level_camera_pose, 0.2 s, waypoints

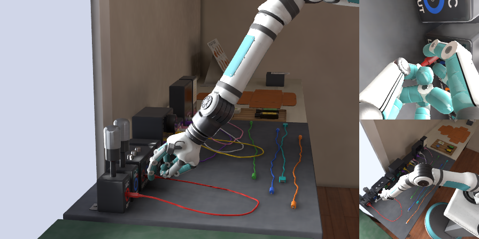R -54 484 1460, -61 79 11, -7 -19 98, 27, tips 0 14 124, 23 -9 148, 18 25 146, 15 -12 102, 22 8 79. Base. Camera 519, 0 21 98, 100 0 0
R486621615439579511493481598027t500500500i500500500m500500500r500500500l500500500 B500500500

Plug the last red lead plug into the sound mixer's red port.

R488621615437577513495480598035t500514476i501500499m498497500r497495492l498499514
